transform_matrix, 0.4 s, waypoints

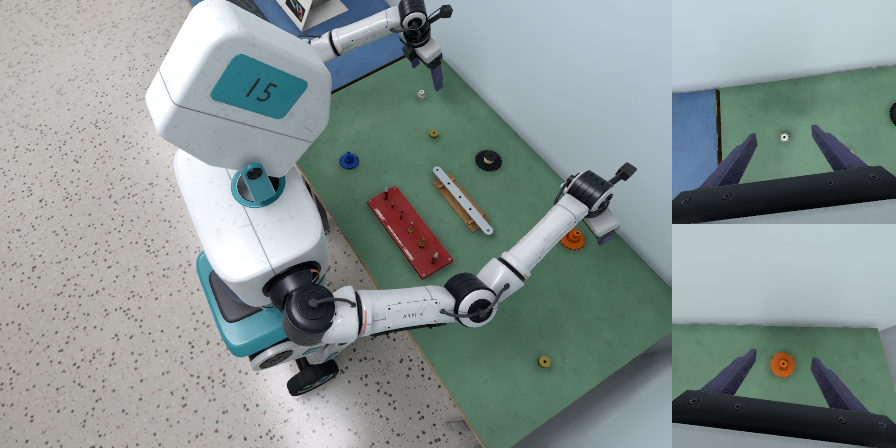R 735 -291 102, 47 -4 -88, -7 -100 0, 100. L 658 300 93, 31 3 -95, 9 -100 0, 100. Base. Camera 55 -450 1056, 14 41 -90, 89 -45 -7
right matrix: 0.882 -0.070 0.465 0.735 -0.060 -0.998 -0.036 -0.291 0.467 0.003 -0.884 0.102; gripper: 0.100
left matrix: 0.947 0.095 0.306 0.658 0.090 -0.995 0.030 0.300 0.308 -0.001 -0.952 0.093; gripper: 0.100
base: 0.000 0.000 0.000

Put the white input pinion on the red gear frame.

right matrix: 0.880 -0.070 0.469 0.736 -0.061 -0.998 -0.035 -0.291 0.471 0.002 -0.882 0.103
left matrix: 0.947 0.098 0.306 0.653 0.093 -0.995 0.031 0.303 0.307 -0.001 -0.952 0.029; gripper: 0.060
